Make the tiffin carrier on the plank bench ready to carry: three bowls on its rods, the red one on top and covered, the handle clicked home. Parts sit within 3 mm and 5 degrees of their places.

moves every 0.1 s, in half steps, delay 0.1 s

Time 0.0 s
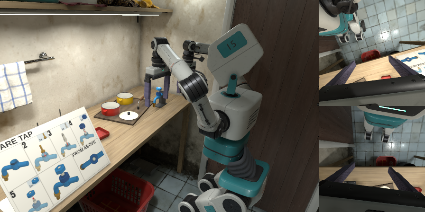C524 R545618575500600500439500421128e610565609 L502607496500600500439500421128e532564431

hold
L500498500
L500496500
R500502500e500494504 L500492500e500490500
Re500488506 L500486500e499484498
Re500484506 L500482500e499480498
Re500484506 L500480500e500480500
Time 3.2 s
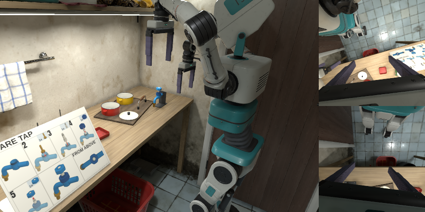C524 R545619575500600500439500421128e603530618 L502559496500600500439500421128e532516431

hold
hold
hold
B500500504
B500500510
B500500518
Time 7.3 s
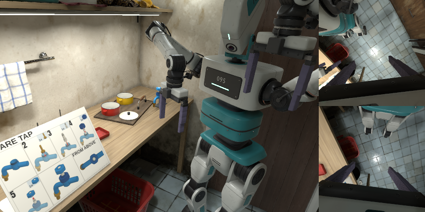C524 R513618460500600500554500416128e489530528 L573559393500600500554500416128e640516397

B562499478
R499500501 B562499479
B559499480
B553499481
B545499484
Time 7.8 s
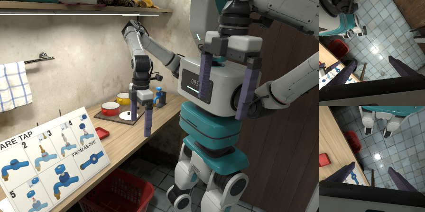C524 R480619450500600500547500412128e463531520 L534559378500600500547500412128e602516377

R503498500 B536499488
B524499492
B511500496
hold
hold
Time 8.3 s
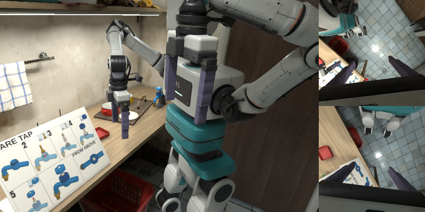C524 R466619446500600500544500410128e454531518 L518559373501600500544500410128e589516371

hold
hold
hold
hold
R500502524500506500460
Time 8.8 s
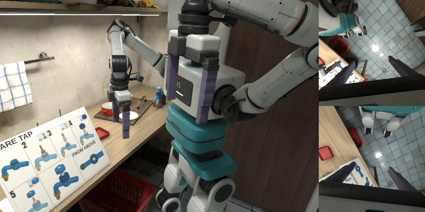C524 R467618447500600500544500410128e454531518 L519559373500600500544500410128e590516371

R498506554500514500460
R495510581500520500460
R495512599500524500500e507498595
R495514611500528500460e514504608
R496514616501530499460e518516615
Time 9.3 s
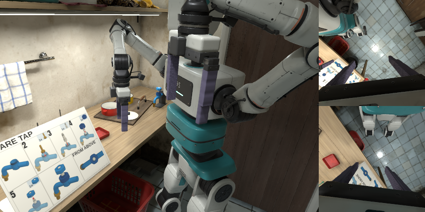C524 R466621466500600499528499404086e455531541 L519559373500600500544500410128e590516371

R493516619503530500460e526528622
R493516619503530500467e528556629
R496514619503530500500e528596634
R493514622503530500500e543618632
R490516622503530500500e565630622
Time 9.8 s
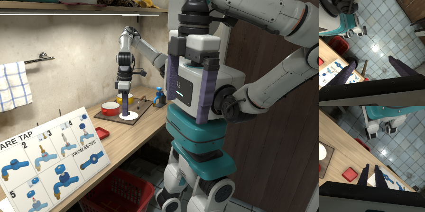C524 R464625498500600499500499400021e464552578 L519559373500600500544500410128e590516371

R492516621503530500500
R490514622504530498500
R492514621506530500500
R496516622504530501500e618600538
R497516623504530501500e628560531
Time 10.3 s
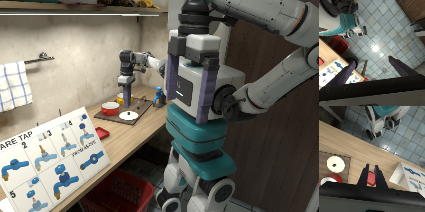C524 R462629531500600498472498404021e494588599 L519559373500600500544500410128e590516371

R495516626506530500500e625520522
R493516625506530500500e617492516
R493514625503530500500e610466509
R493514625503530500500e591446503
R492514624504530501500e575432500
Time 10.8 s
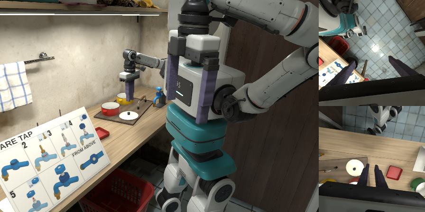C524 R461634564500600498446498416021e525586602 L519559373500600500544500410128e590516371

R490514625504530501500e554448497
R490512625503530500500e531478495
R492512624503530500500e521494497
R492516624501530501500e510500498
R495514624503530500500e500502500
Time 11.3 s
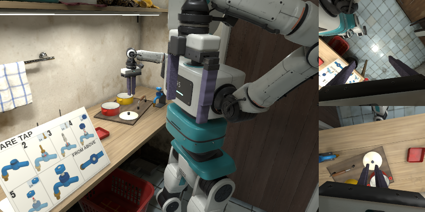C524 R459638597500600499424499435021e534579601 L519559373500600500544500410128e590516371

R493514622503530500500e483496504
R492516624503530500500e478500504
R492514624503530500500e469498505
R493514622503530500500e458494505
R492516621504528501500e442496508
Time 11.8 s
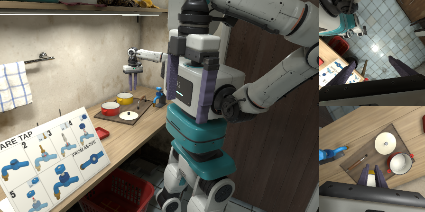C524 R458642630500600498409500459021e526579603 L519559373500600500544500410128e590516371

R491520615504526501500e434498505
R493538593503520500500e436508500
R494554564503514500500
R497552537504510501500
R497540516504506501500
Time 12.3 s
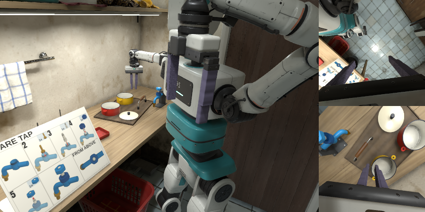C524 R457652654500600499402500478021e511581603 L519559373500600500544500410128e590516371

R498522506
hold
hold
R500500500
hold
hold
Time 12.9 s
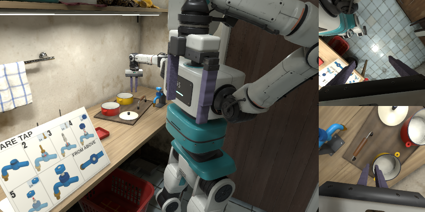C524 R456656655500600500402500480021e511582603 L519559373500600500544500410128e590516371

R492500509500498500500
R487498518499496499500
R488498513
R496500504500498500500
hold
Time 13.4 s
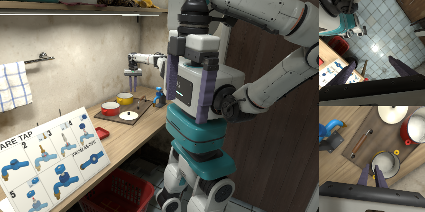C524 R454656657500600499403500478021e504581602 L518559373500600500544500410128e590516371

hold
hold
hold
R500522500
R501542499
R500550500
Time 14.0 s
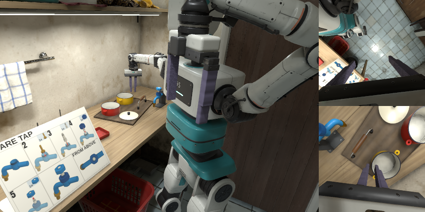C524 R455659657500600500403500477021e504583602 L519559373500600500544500410128e590516371

R500548500
R500542500
R499536499
R499524501
hold
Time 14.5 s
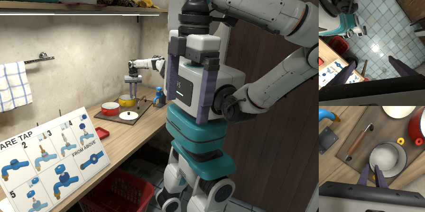C524 R455670657500600500403500477021e501586601 L519559373500600500544500410128e590516371

hold
R499504501501502501478
hold
hold
hold
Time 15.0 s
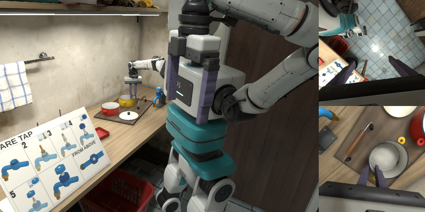C524 R455671657500600500403500477020e502586601 L519559373500600500544500410128e590516371

hold
hold
hold
R500504503500500500500
hold
